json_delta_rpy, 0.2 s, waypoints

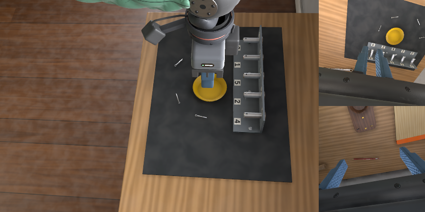R 694 86 286, 0 0 -100, 0 100 0, 110. L 569 689 206, -1 0 -100, 0 100 0, 17. Camera 581 277 804, -13 50 -86, 99 9 -9

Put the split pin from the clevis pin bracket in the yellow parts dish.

{"right": {"position": {"x": 0.2, "y": 0.3, "z": -0.2}, "rotation": {"roll": 0.1, "pitch": 0.0, "yaw": 0.0}}, "left": {"position": {"x": 33.1, "y": 29.4, "z": -31.2}, "rotation": {"roll": 0.3, "pitch": -0.3, "yaw": 0.0}}}
